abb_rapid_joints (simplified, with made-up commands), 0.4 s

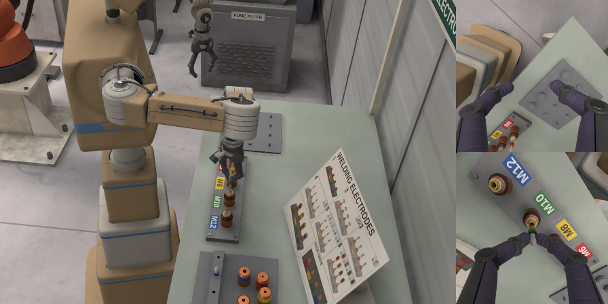R joints 92 26 -113 113 -69 -7 55, 326 -202 138, 0 0 -100, -50 87 0, 4, tips 0 -9 146, 0 11 147. L joints 112 47 -119 128 -71 4 15, 309 299 221, 0 0 -100, 89 45 0, 49, tips 0 33 146, 0 -33 147. Torso joints 656. Base. Camera 69 -1307 1245, 16 73 -66, 98 -18 4
T_ROB_R: MoveAbsJ [92.2,26.3,-112.8,112.8,-68.9,-6.8,55.1], v10, fine, tool0;
T_ROB_R: g_MoveTo 3.9;
T_ROB_R: Set_thumb [0.0,-9.3,146.1];
T_ROB_R: Set_index [0.0,11.1,146.9];
T_ROB_L: MoveAbsJ [112.3,46.6,-118.6,127.9,-71.2,4.3,15.2], v10, fine, tool0;
T_ROB_L: g_MoveTo 49.5;
T_ROB_L: Set_thumb [0.0,33.2,146.2];
T_ROB_L: Set_index [0.0,-32.9,146.9];
Set_torso [655.6];
Set_base [0.0,0.0,0.0];

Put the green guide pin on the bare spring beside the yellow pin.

T_ROB_R: MoveAbsJ [91.3,26.9,-112.9,111.7,-68.1,-6.4,53.4], v20, fine, tool0;
T_ROB_R: g_MoveTo 0.0;
T_ROB_R: Set_thumb [0.0,-3.5,143.4];
T_ROB_R: Set_index [0.0,2.1,143.0];
T_ROB_L: g_MoveTo 49.6;
T_ROB_L: Set_thumb [0.0,33.3,146.1];
T_ROB_L: Set_index [0.0,-33.0,146.9];
Set_base [0.0,0.1,0.0];
